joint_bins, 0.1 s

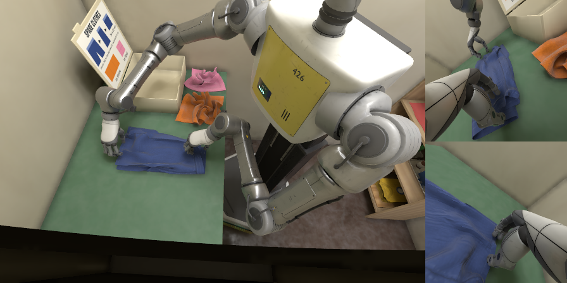R joints 29 54 -46 94 73 -45 -24, 619 -301 821, 0 0 -100, 59 81 0, 43, tips 14 21 134, 25 80 136, 6 81 135, -11 81 132. L joints 27 8 -93 113 -11 -93 77, 310 -143 831, 0 0 -100, -90 43 0, 43, tips 14 -21 134, 25 -80 136, 7 -80 135, -11 -81 132. Torso joints 822. Base. Camera 480 268 1654, -25 -43 -87, -89 45 3

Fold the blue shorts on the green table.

125 130 130 133 120 128 141 107 128 128 128 128 128 128 128 128 128 128 128 128 128 128 128 128 128 127 128 105 128 128 128 128 128 128 128 128 128 128 128 128 128 128 128 128
